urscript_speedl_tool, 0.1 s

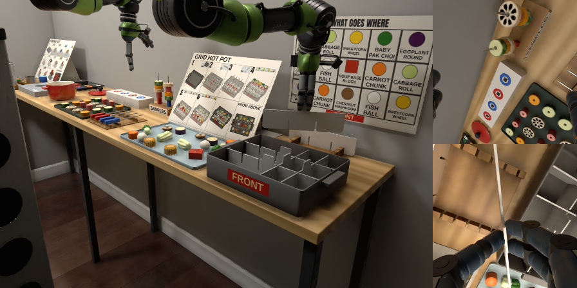R 246 202 874, 0 100 -7, -21 -7 -97, 0, tips 0 -7 145, 12 8 146, -12 8 146. L -308 117 1354, 16 84 52, -36 54 -76, 126, tips 0 75 145, 12 -74 147, -12 -74 147. Base. Camera 369, 0 35 94, 100 -1 0

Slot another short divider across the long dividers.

speedl(in_tool([-0.073, 0.085, 0.006, 0.02, 0.07, -0.72]), a=5) # right
rq_move(255) # right
set_thumb([0.000, 0.000, 0.000]) # right
set_index([0.000, 0.000, 0.000]) # right
set_middle([0.000, 0.000, 0.000]) # right
speedl(in_tool([0.000, 0.000, 0.000, 0.00, 0.00, 0.00]), a=5) # left
rq_move(0) # left
set_thumb([0.000, 0.000, 0.000]) # left
set_index([0.000, 0.000, 0.000]) # left
set_middle([0.000, 0.000, 0.000]) # left
set_base([0.000, 0.000, 0.00])
